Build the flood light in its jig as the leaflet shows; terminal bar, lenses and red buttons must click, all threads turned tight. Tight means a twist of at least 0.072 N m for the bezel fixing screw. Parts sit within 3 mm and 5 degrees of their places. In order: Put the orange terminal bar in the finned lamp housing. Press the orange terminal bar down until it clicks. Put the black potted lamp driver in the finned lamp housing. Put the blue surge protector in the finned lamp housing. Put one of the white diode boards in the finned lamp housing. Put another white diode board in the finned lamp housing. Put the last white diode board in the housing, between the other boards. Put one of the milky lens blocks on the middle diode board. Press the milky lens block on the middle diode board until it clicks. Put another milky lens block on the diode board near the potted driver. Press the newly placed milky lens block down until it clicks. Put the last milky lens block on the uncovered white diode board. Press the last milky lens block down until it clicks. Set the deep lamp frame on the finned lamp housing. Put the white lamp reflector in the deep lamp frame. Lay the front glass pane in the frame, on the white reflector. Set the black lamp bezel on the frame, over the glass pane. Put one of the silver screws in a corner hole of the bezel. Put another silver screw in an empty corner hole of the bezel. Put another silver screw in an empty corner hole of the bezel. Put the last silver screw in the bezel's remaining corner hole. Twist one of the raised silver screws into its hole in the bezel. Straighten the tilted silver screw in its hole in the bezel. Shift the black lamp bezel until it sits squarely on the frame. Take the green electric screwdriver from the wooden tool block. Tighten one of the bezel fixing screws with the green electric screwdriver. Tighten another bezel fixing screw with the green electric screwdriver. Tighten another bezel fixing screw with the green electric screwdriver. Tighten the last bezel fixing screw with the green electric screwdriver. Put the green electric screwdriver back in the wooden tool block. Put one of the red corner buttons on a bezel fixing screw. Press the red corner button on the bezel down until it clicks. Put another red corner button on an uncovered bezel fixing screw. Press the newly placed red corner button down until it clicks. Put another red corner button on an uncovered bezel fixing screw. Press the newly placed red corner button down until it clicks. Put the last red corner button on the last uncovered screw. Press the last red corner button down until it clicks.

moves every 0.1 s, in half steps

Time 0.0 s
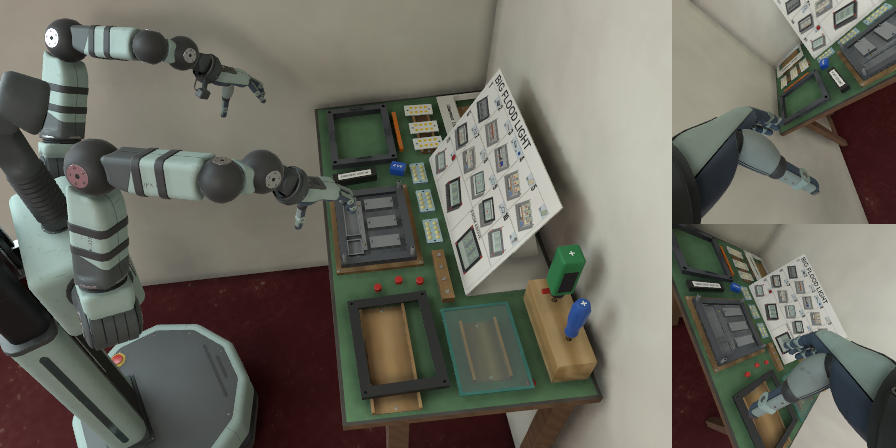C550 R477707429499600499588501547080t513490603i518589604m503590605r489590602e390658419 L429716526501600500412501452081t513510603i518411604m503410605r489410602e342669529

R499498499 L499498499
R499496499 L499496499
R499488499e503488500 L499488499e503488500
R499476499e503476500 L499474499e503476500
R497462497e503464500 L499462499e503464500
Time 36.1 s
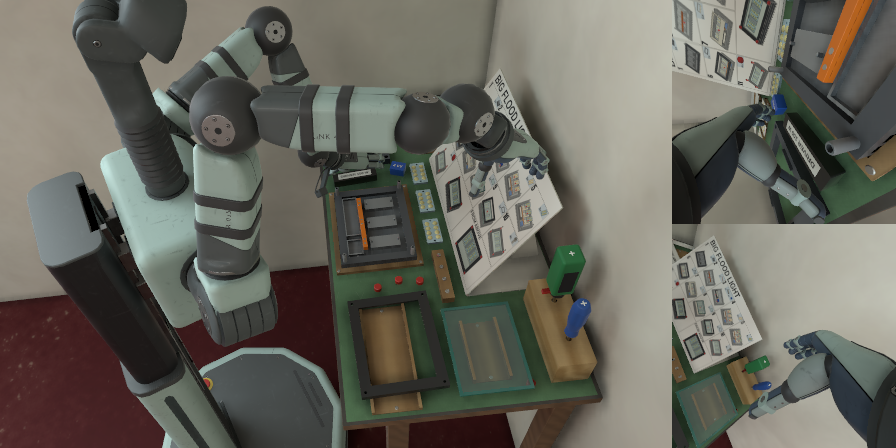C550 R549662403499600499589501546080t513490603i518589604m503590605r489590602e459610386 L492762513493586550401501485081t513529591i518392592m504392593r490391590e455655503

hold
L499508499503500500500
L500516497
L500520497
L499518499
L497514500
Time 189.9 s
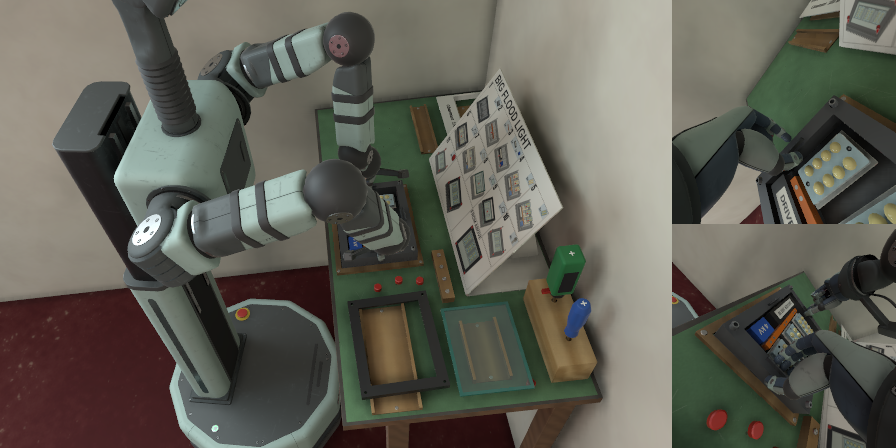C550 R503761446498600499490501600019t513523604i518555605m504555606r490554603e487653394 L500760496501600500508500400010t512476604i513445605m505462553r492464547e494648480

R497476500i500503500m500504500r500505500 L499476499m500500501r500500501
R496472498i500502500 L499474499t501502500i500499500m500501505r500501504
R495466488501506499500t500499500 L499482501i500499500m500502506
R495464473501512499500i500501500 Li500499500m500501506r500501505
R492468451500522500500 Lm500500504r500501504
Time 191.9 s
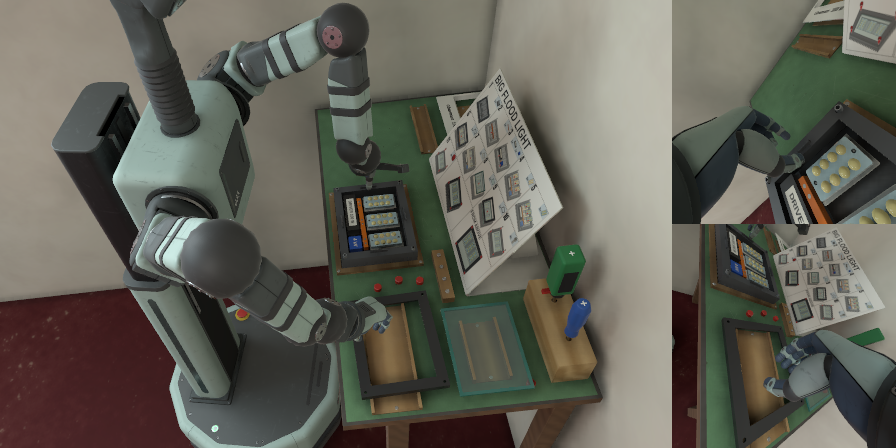C550 R494744389499600501569500572025t513521604i518558605m504558606r490559603e456632352 L500755496501600500508500400015t513479604i513441605m505463562r492466555e492644481

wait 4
R497498503
hold
hold
hold
Lt500502501i500499501
Lt499508502i499491502
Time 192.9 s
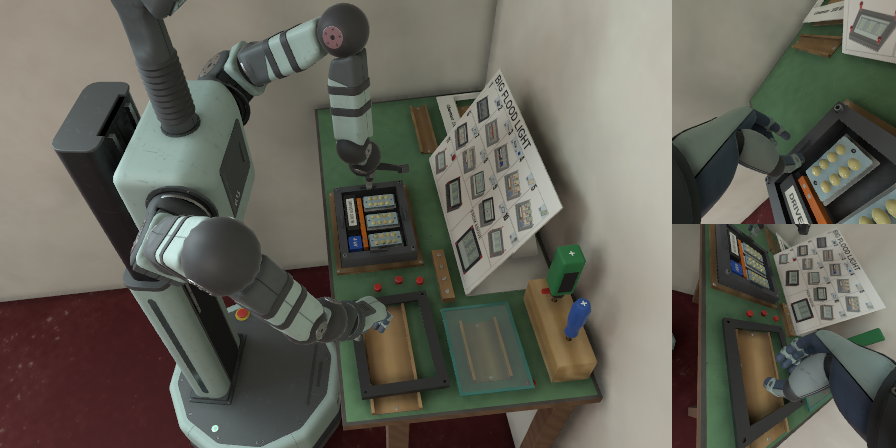C550 R494744389499600500569501572025t513521604i518558605m504558606r490559603e456632352 L500755496501600500508500400015t513479604i513441605m505463562r492466555e492644481

Lt499518501i499481501
Lt500525499i500475498
Lt501523497i501479497
hold
hold
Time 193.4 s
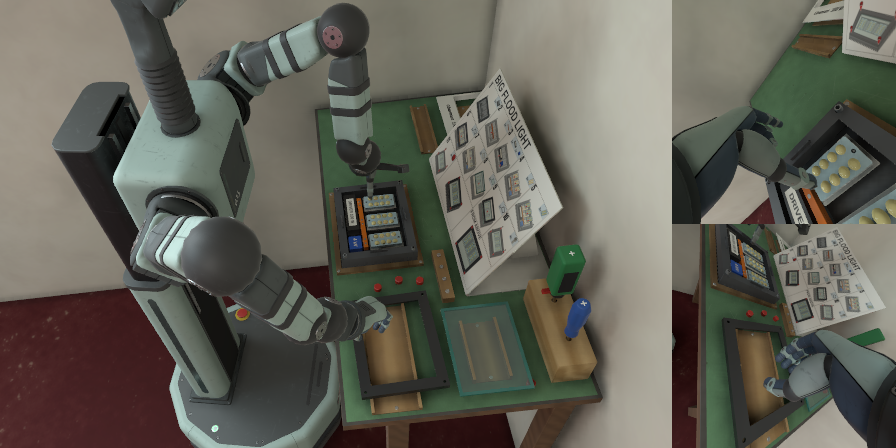C550 R494744389499600500569501572025t513521604i518558605m504558606r490559603e456632352 L500755496501600500508500400058t513507604i513412604m505463562r492466555e492644481

hold
hold
Lt500501500
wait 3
L516496521499514499500t500492502i500502501
L536494543497528497500t500490499i500505502
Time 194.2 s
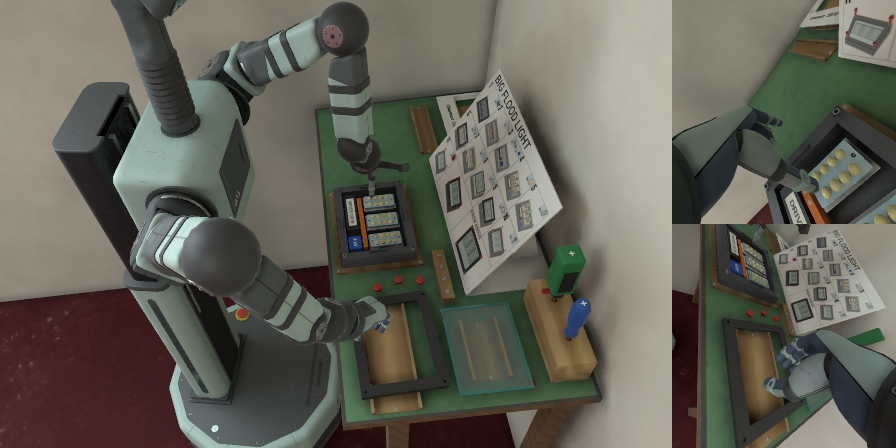C550 R494744389499600500569501572025t513521604i518558605m504558606r490559603e456632352 L503755498502600500502500400057t513507604i513412604m505463562r492466555e492643481

L556494566495544497500t500487494i500508501
L570498582492554497500t500490491i500510495
L579500593490562495500t500496494i500510490
L585502596488566495500t500497495i500507488
L586502597487568498500t500488496i500509501m500500499r500500499
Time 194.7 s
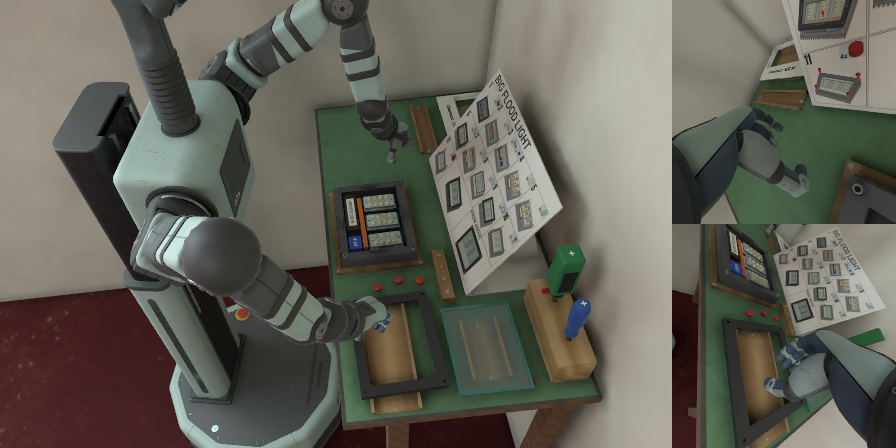C550 R494744389499600500569501572025t513521604i518558605m504558606r490559603e456632352 L523755520502600490453492412037t513494595i513427596m505463562r492466555e492640501

L588502599490568498500t500499498i500497501m500501500r500500501
L588502599490568498500i500499497m500501500
L588502599490568501500i500498494m500500501r500500501
L589500597489570502500
L586502594490570504500
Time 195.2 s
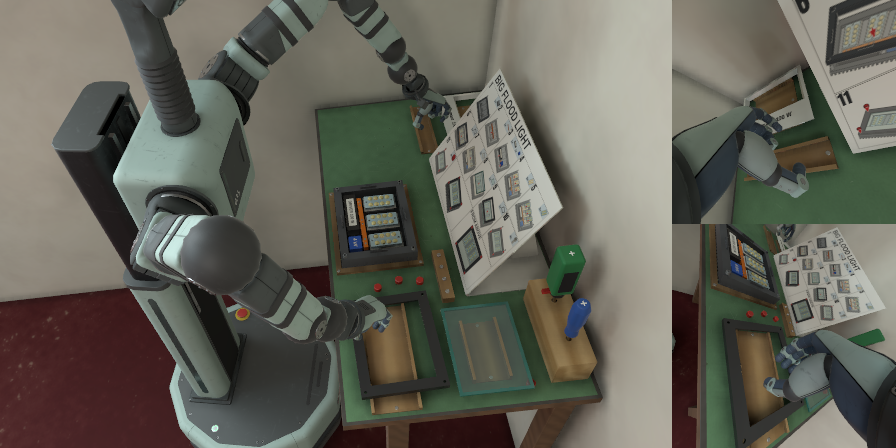C550 R494743389499600500569501572025t513521604i518558605m504558606r490559603e456632352 L546755545493598482412486455036t513494594i513427595m505463563r492466556e487646532

L577506584491564502500
L565510570494554502500
L548516551496540501500
L532522533497526503500
L515520516499512501500
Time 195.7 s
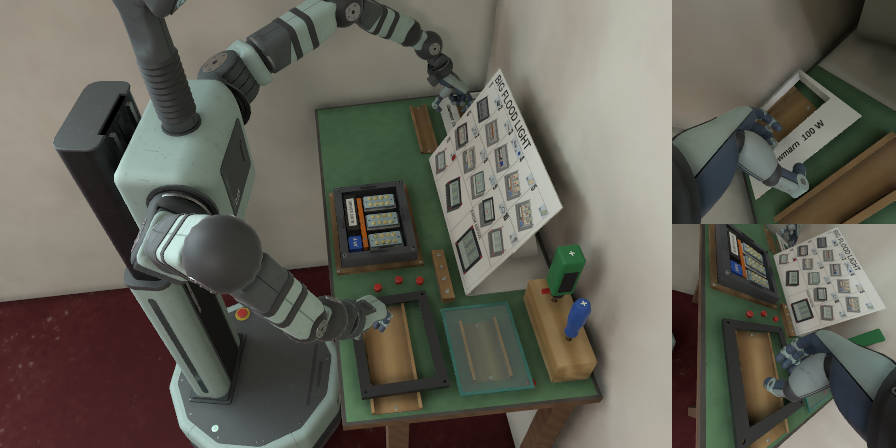C550 R494743389499600500569501572025t513521604i518558605m504558606r490559603e456632352 L559760560483597482402481492036t513494594i513427595m505463563r492466556e490667542

L504514504499504499500
L499506499
L497502497
L500498497
hold
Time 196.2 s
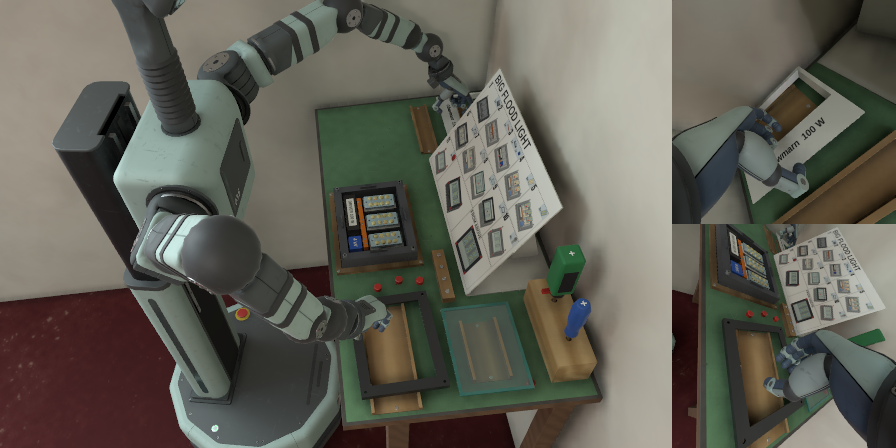C550 R494743389499600500569501572025t513521604i518558605m504558606r490559603e456632352 L559762560483597482402482492036t513494594i513427595m505463563r492466556e490671543

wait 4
L497496497
hold
hold
hold
L497506497501500499500
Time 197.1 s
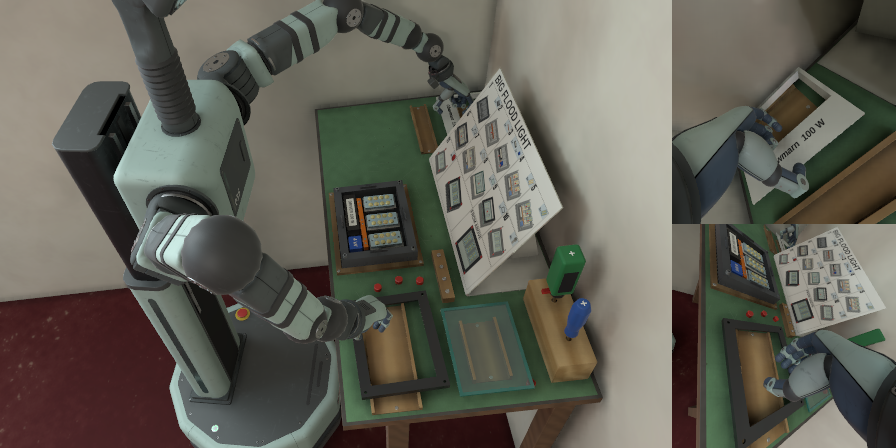C550 R494744389499600500569501572025t513521604i518558605m504558606r490559603e456632352 L559762560483597482402482492036t513494594i513427595m505463563r492466556e490671543

L499514496
L499518496
L499516499
L497514500
L496512498
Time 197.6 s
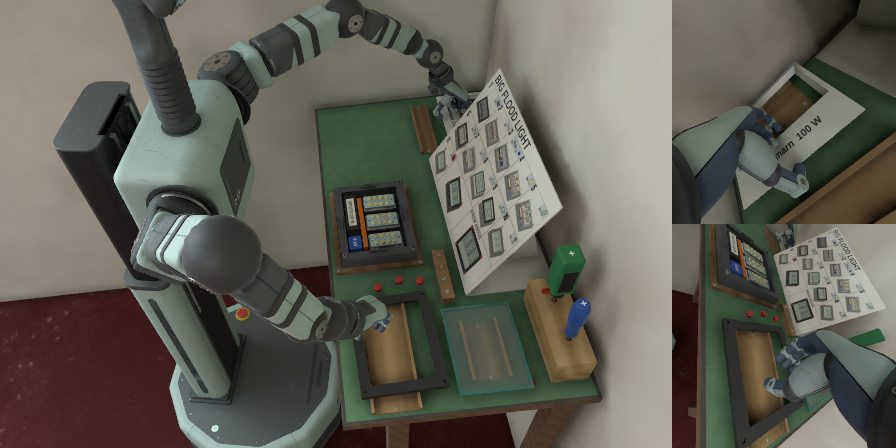C550 R494744389499600500569501572025t513521604i518558605m504558606r490559603e456632352 L559766560484597483402482492036t513494594i513427595m505463563r492466556e491674542

R497500500 L496506498
L499502499
L499500499
hold
hold
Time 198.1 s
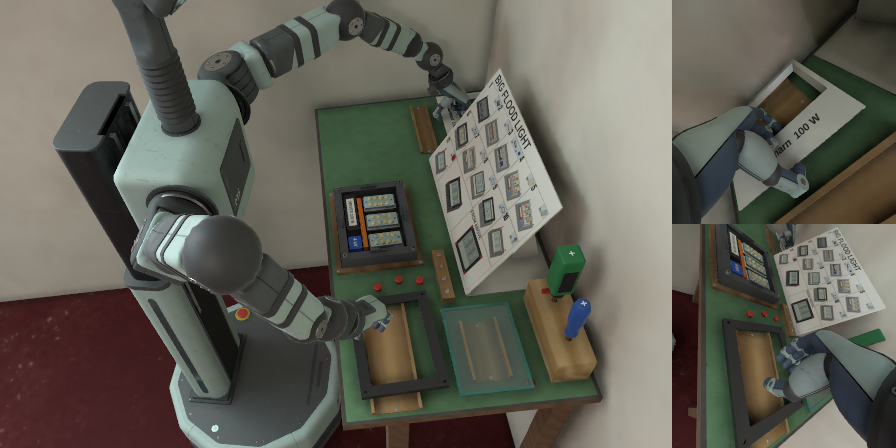C550 R494744389499600500569501572025t513521604i518558605m504558606r490559603e456632352 L559767560484597483402482492036t513494594i513427595m505463563r492466556e491676542

hold
Lt500497497i500504497
Lt500495497i500505497
Lt500496497i500505497
Lt500499500i500499500
Lt500498500i500501500m500500499r500500499
Lt500497500i501503500m500500497r500500497
hold
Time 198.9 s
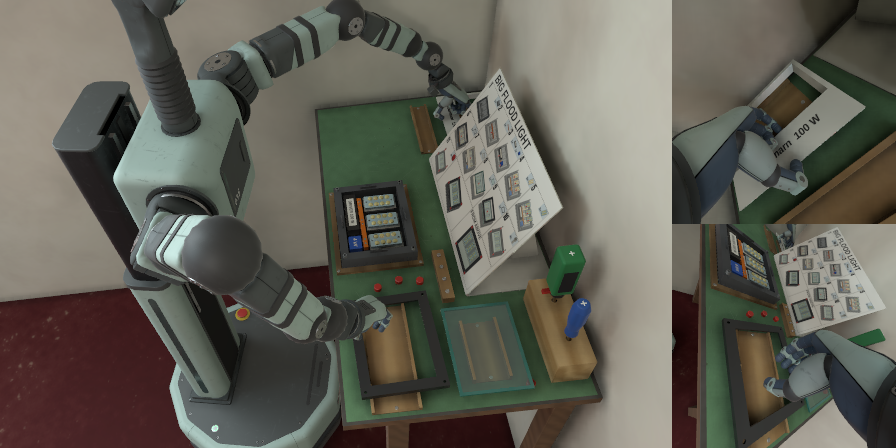C550 R494744389499600500569501572025t513521604i518558605m504558606r490559603e456632352 L559767560484597483402482492030t513490591i513432592m505463562r492466555e491675542

Lt500496499i500504499m500500497
Lt500494499i500505499m500500497r500500498
Lr500500498
Lm500500497r500500498
L497498500r500500498
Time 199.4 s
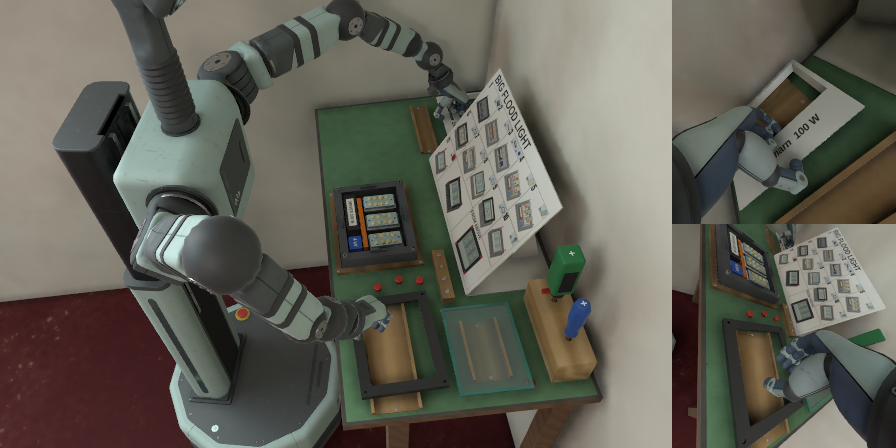C550 R494744389499600500569501572025t513521604i518558605m504558606r490559603e456632352 L559767560484597483402482492029t513489591i513432591m505463557r492466551e491675542

L497494500m500500497r500500498
L493484498
L485468498
L466454495501500499500m500499499r500499499
L441448494
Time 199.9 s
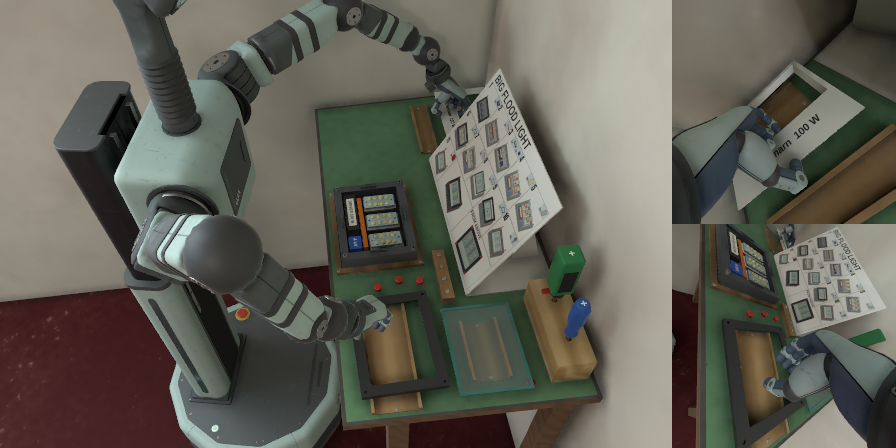C550 R494744389499600500569501572025t513521604i518558605m504558606r490559603e456632352 L556762559484597483402482492029t513489591i513432592m505463554r492466549e489668543

L417452494
L403464493
L397480492
L396496491
L407508492
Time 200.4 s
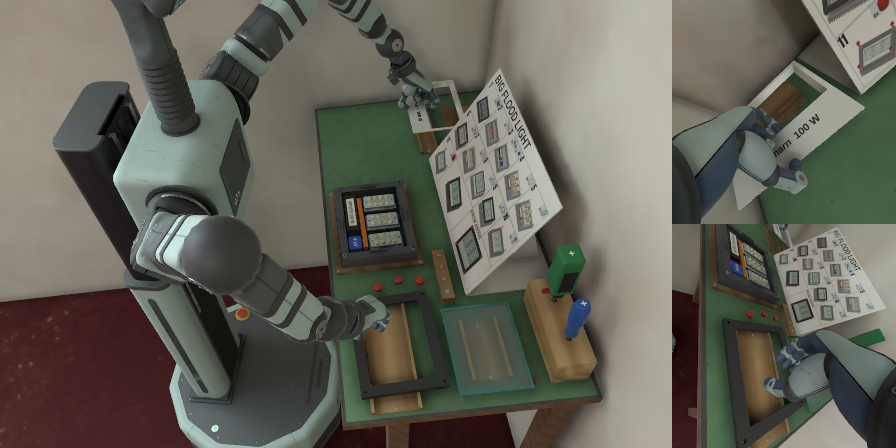C550 R494744389499600500569501572025t513521604i518558605m504558606r490559603e456632352 L532755558485597483402483492029t513489591i513432592m505462554r492465549e479649546

L425516491
L452514494
L476506497
L493500498
hold
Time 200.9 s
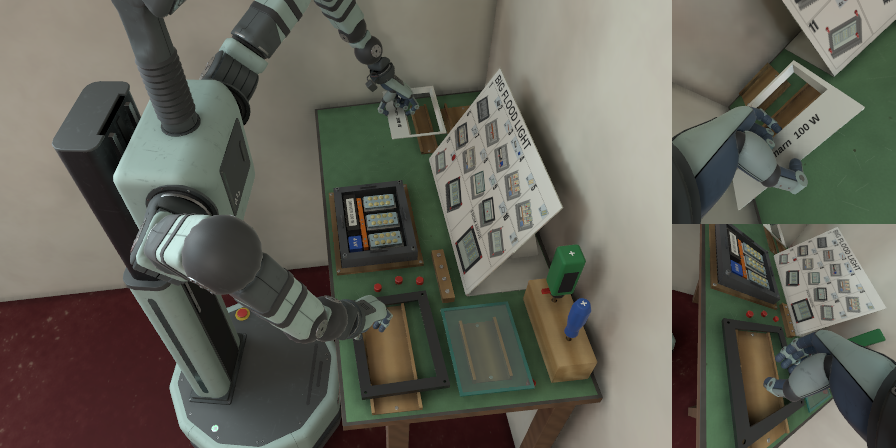C550 R494744389499600500569501572025t513521604i518558605m504558606r490559603e456632352 L522758556484597483402483492029t513489591i513432592m505462554r492465549e476647547

hold
hold
hold
L499500501
hold
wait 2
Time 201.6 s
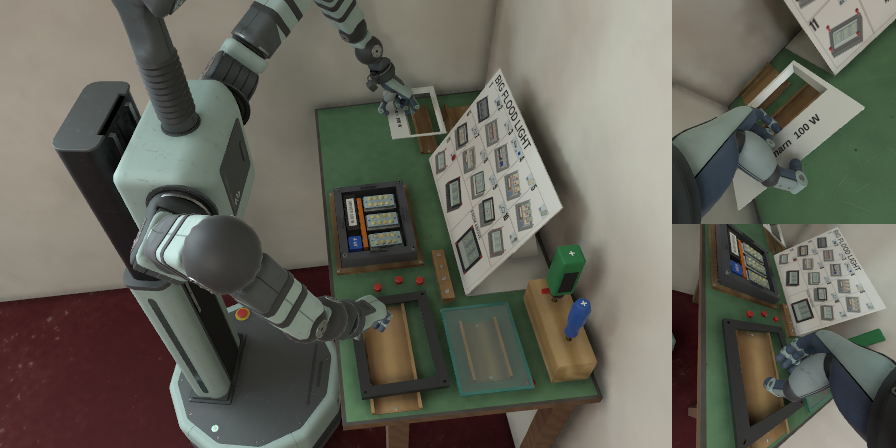C550 R494744389499600500569501572025t513521604i518558605m504558606r490559603e456632352 L522759557484597483402482492029t513489591i513432592m505462554r492465549e476647548

B497497500
B488490501
B475479503
B464470504
R488496492500502497500 B459466504
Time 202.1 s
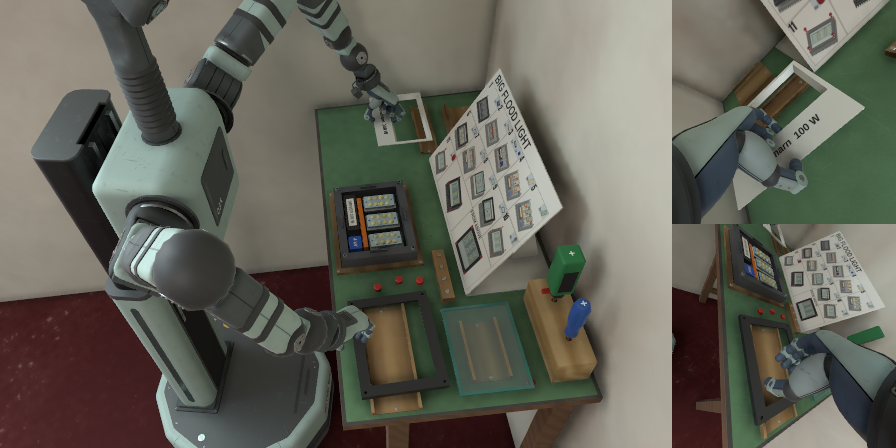C550 R483744383499600500569501573025t513521604i518558605m504558606r490559603e447632346 L509759550484597483402482491029t513489591i513432592m505462554r492465549e465647542

B461467503
R501500499500500500500 B468473503
B480483502
hold
hold
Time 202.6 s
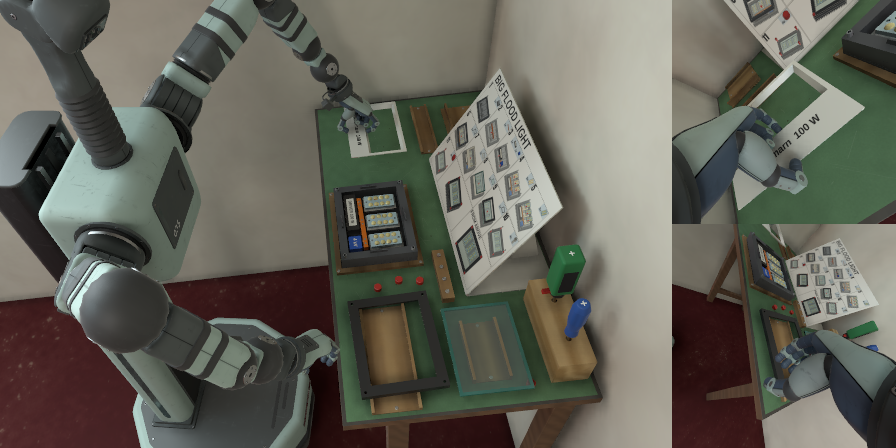C550 R469743373500600500568500573025t513521604i518558605m504558606r490559603e433632336 L495758541485597483402483491029t513489591i513432592m505462554r492465549e450647532

R504500507
hold
hold
hold
hold
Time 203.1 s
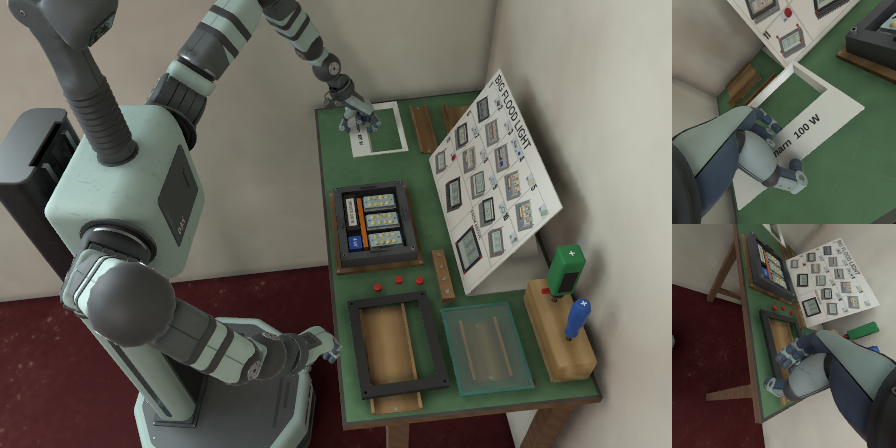C550 R470743374499600500568500573025t513521604i518558605m504558606r490559603e433632337 L496758542484597483402483491029t513489591i513432592m505462554r492465549e450647533

hold
hold
hold
L496490480
L494482460
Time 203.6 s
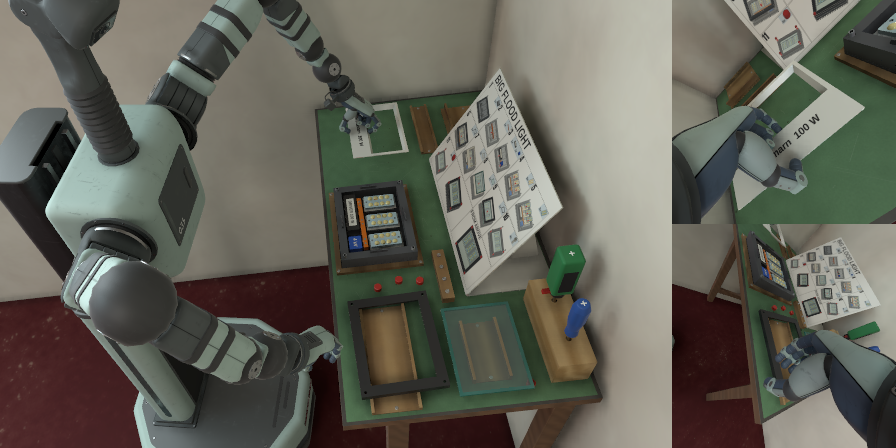C550 R471743375499600500568501573025t513521604i518558605m504558606r490559603e434632337 L496758540484597483402482491029t513489591i513432592m505462554r492465549e450646532

L494476433
L494476415500500503500
L493476399
L491478396
L489480395
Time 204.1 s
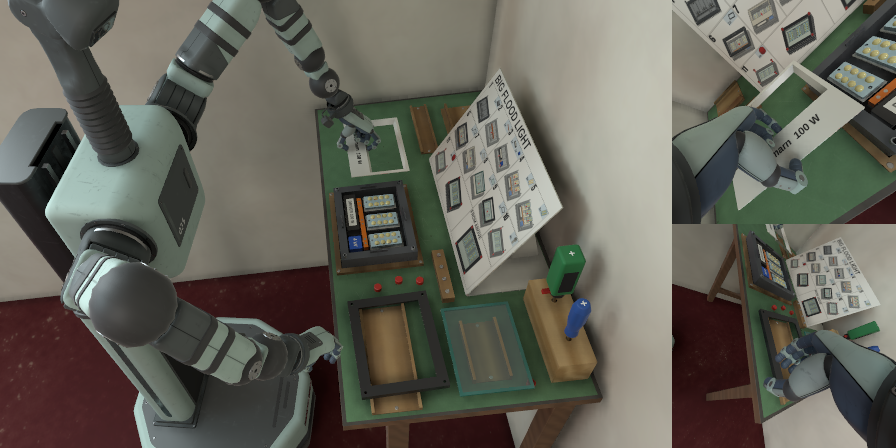C550 R471744374499600500568501573025t513521604i518558605m504558606r490559603e434632337 L494752517483597483402481491029t513489591i513432592m505462554r492465549e453637521

L491486396499502501500
L492492395
L492498395500500503500
L491504393500500503500
L492508395
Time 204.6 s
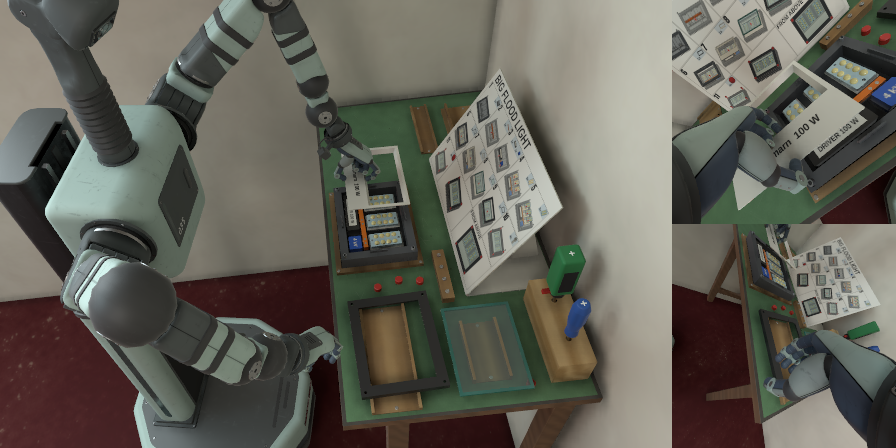C550 R471744374499600500568501573025t513521604i518558605m504558606r490559603e434632337 L493752489481597483403479491029t513489591i513432592m505462554r492465549e459633504

L490512399
L493512407499502501500
L494512427
L496510450
L496510474
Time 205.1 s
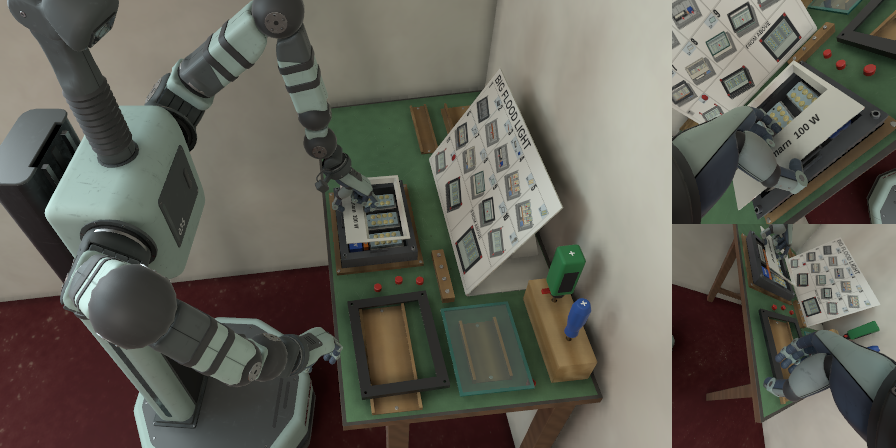C550 R471744374499600500568501573025t513521604i518558605m504558606r490559603e433632337 L491755470480596482403479493029t513489591i513432592m505462554r492465549e464635486

L498512494
L499508501
hold
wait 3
L499500501
hold
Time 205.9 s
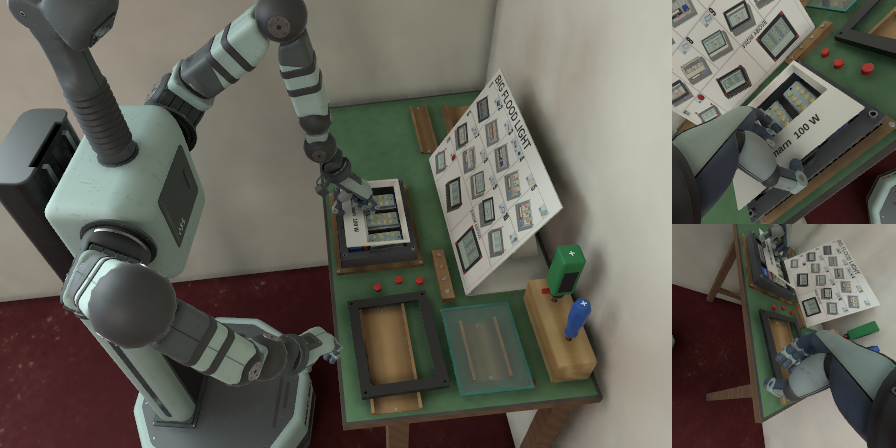C550 R471744374499600500568501573025t513521604i518558605m504558606r490559603e433632337 L491756470480596482403479492029t513489591i513432592m505462554r492465549e465637485

L499506501497498500500
L499510501
L497508503497500500500
L499504501
hold
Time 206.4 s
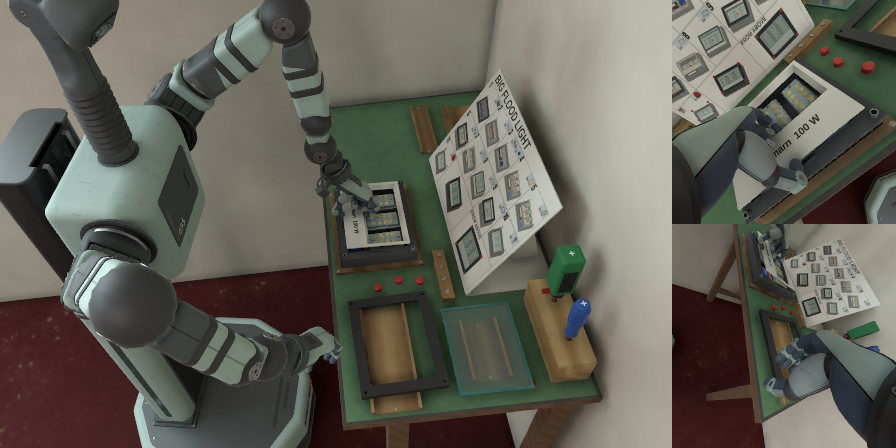C550 R471744374499600500568501573025t513521604i518558605m504558606r490559603e433632337 L491758470480596480403478492029t513489591i513432592m505462554r492465549e466638486

hold
hold
L499500501
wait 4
L497502500
L497504500499500499500
L499506501
L499506501
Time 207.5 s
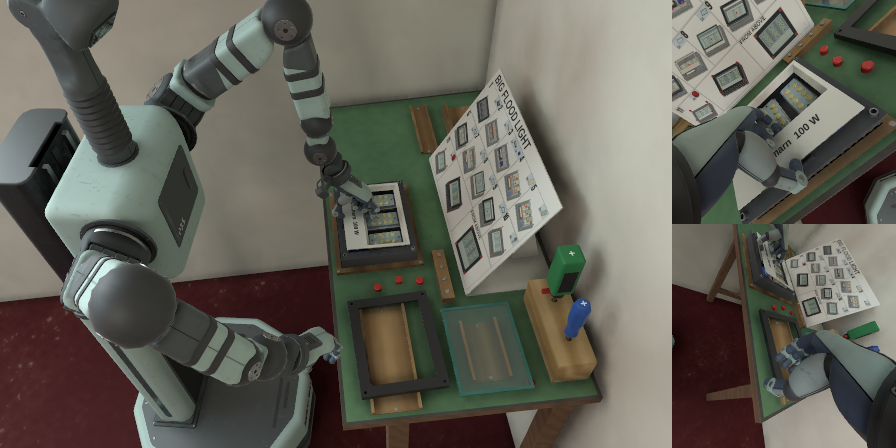C550 R471744374499600500568501573025t513521604i518558605m504558606r490559603e433632337 L491759470481596480403479493029t513489591i513432592m505462554r492465549e467640487

L499506501
L499504501
L499504501
L497504500
L497504500
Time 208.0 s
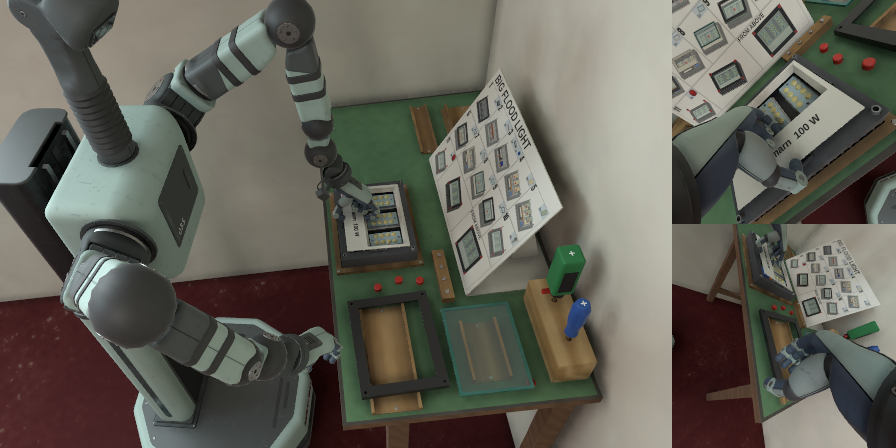C550 R471744374499600500568501573025t513521604i518558605m504558606r490559603e433632337 L491761470481596480403479493029t513489591i513432592m505462554r492465549e468641487

hold
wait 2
Lt500497499i500503499
L499498501t501500500i500501500
Lt500501500i500499500
hold
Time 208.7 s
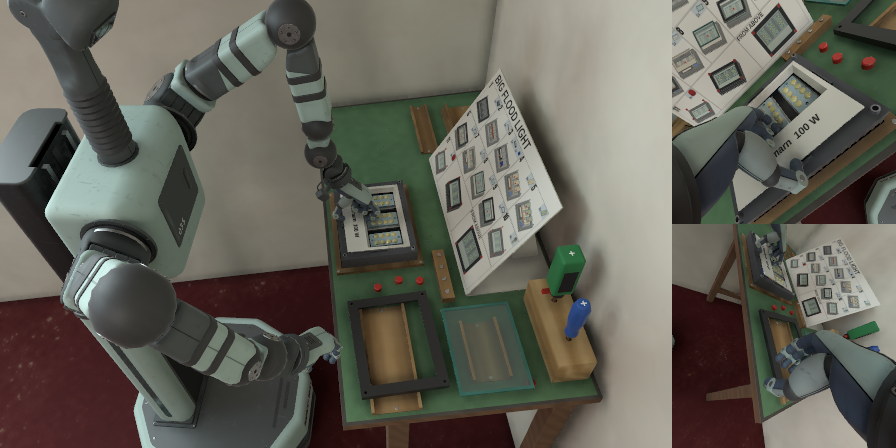C550 R471744374499600500568501573025t513521604i518558605m504558606r490559603e433632337 L491761470481596480403479493030t514489591i513432592m505462554r492465549e468641487

Lt499502500i500499500
Li500498501
Lt500506504i500494505
Lt500505504i500493506m500501504r500501503
Lt501503503i500497503m500500505r500501505
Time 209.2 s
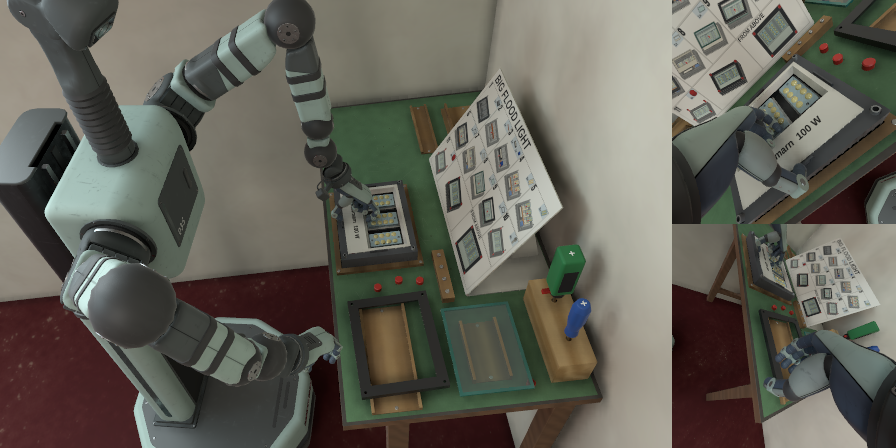C550 R471744374499600500568500573025t513521604i518558605m504558606r490559603e433632337 L491761470481596480402479492037t513495595i513428596m505463556r492466550e468641487

Lt500501501m500500505
Li500497500m500500505r500500504
L499502501t499500500
L497500500i500496501
L497498500i500495501
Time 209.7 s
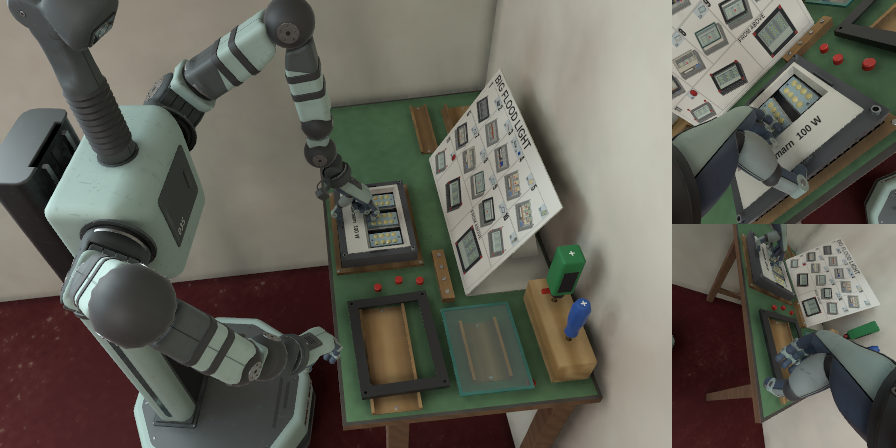C550 R471744374499600500568501573025t513521604i518558605m504558606r490559603e434632337 L491761470481596480402479492038t513495595i513428596m505463562r492466555e468641487

hold
L499496501
L499494501
L499488501
L499480501i500501499
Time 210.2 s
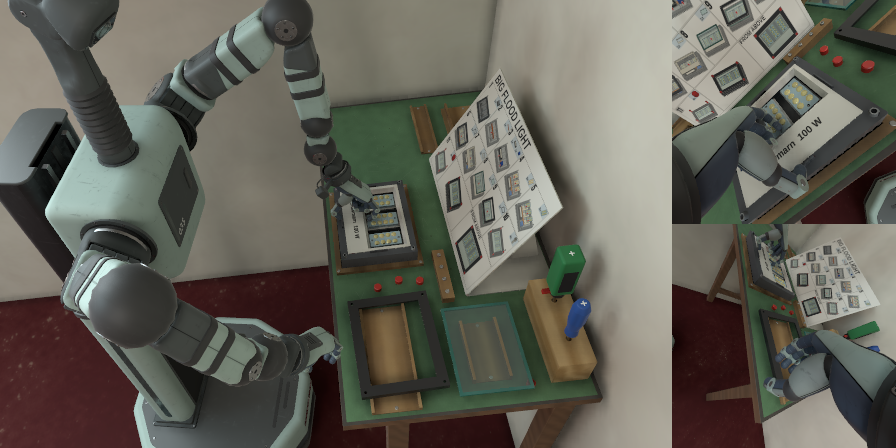C550 R471744374499600500568501573025t513521604i518558605m504558606r490559603e433632337 L491759470481596480403479493040t512495595i513424597m505463562r492466555e467640487

L499474501i500502499
L497476500i500502499
L499482501
L499490501i500501500
L499496501
